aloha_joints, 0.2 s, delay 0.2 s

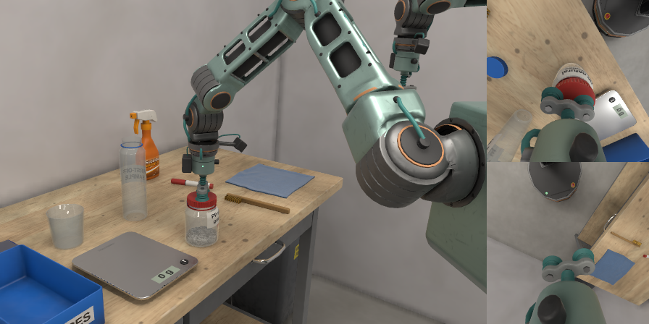R joints 146 -2 65 87 66 -57 -2, 457 18 1244, 0 0 -100, 0 100 0, 40. L joints 133 6 -43 106 -30 -29 62, 463 484 1010, 1 1 -100, -99 15 0, 0. Torso joints 719. Camera -448 586 1412, 92 -20 -33, -20 -98 4
[2.327, 0.101, -0.744, 1.858, -0.522, -0.504, 1.081, 0.00, 2.544, -0.029, 1.127, 1.516, 1.158, -0.996, -0.036, 1.00, 0.719]

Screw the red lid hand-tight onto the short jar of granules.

[2.292, 0.081, -0.771, 1.862, -0.571, -0.473, 0.800, 0.00, 2.544, -0.039, 1.121, 1.503, 1.158, -1.004, -0.043, 1.00, 0.718]
